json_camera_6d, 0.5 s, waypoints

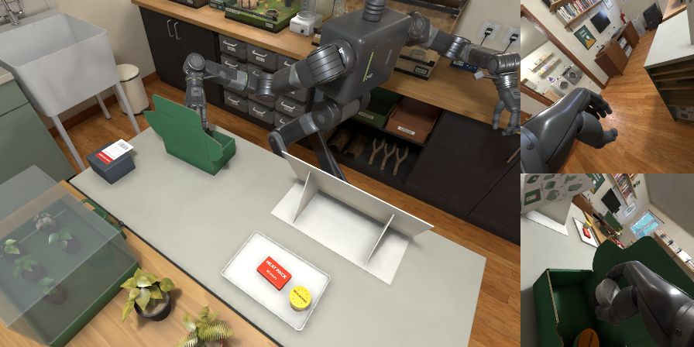R -220 -177 1114, -7 89 45, 23 46 -86, 47, tips 15 17 124, 24 78 125, 6 80 125, -10 43 56, -22 42 51. L 847 -158 1059, 3 83 55, -15 -54 83, 30, tips 15 -25 124, 21 -69 125, 4 -70 125, -12 -70 121, -28 -72 110. Base. Camera 1660, 1 -67 -75
{"right": {"position": [-0.220, -0.177, 1.114], "rotation": [0.970, -0.042, 0.240, 0.232, 0.458, -0.858], "gripper": 0.047, "thumb": [0.015, 0.017, 0.124], "index": [0.024, 0.078, 0.125], "middle": [0.006, 0.080, 0.125], "ring": [-0.010, 0.043, 0.056], "little": [-0.022, 0.042, 0.051]}, "left": {"position": [0.847, -0.158, 1.059], "rotation": [-0.988, 0.111, -0.108, -0.152, -0.540, 0.828], "gripper": 0.030, "thumb": [0.015, -0.025, 0.124], "index": [0.021, -0.069, 0.125], "middle": [0.004, -0.070, 0.125], "ring": [-0.012, -0.070, 0.121], "little": [-0.028, -0.072, 0.110]}, "base": [0.000, 0.000, 0.000]}

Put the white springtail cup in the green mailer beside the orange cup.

{"right": {"position": [-0.230, -0.174, 1.126], "rotation": [0.980, -0.003, 0.198, 0.177, 0.465, -0.868], "gripper": 0.033, "thumb": [0.015, 0.027, 0.123], "index": [0.023, 0.076, 0.125], "middle": [0.006, 0.074, 0.124], "ring": [-0.010, 0.043, 0.055], "little": [-0.022, 0.042, 0.051]}, "left": {"position": [0.847, -0.158, 1.059], "rotation": [-0.988, 0.111, -0.108, -0.152, -0.541, 0.827], "gripper": 0.030, "thumb": [0.014, -0.025, 0.124], "index": [0.021, -0.069, 0.125], "middle": [0.004, -0.070, 0.125], "ring": [-0.013, -0.071, 0.122], "little": [-0.028, -0.072, 0.110]}, "base": [0.000, 0.000, 0.000]}
